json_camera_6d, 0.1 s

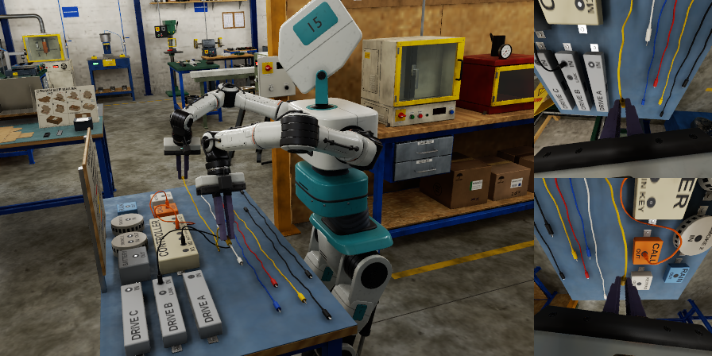R -321 -12 1730, -11 73 67, -98 3 -20, 11. L -108 156 1233, 14 99 -9, 89 -8 46, 11. Base. Camera 720, -4 -94 -34
{"right": {"position": [-0.321, -0.012, 1.730], "rotation": [0.166, 0.682, -0.712, -0.980, 0.033, -0.197], "gripper": 0.011}, "left": {"position": [-0.108, 0.156, 1.233], "rotation": [-0.445, 0.147, 0.884, 0.885, -0.080, 0.459], "gripper": 0.011}, "base": [0.000, 0.000, 0.000]}

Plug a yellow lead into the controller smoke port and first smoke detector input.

{"right": {"position": [-0.340, -0.023, 1.681], "rotation": [0.116, 0.543, -0.831, -0.989, -0.014, -0.148], "gripper": 0.000}, "left": {"position": [-0.135, 0.117, 1.255], "rotation": [-0.549, -0.017, 0.836, 0.834, -0.071, 0.547], "gripper": 0.000}, "base": [0.000, 0.000, 0.000]}
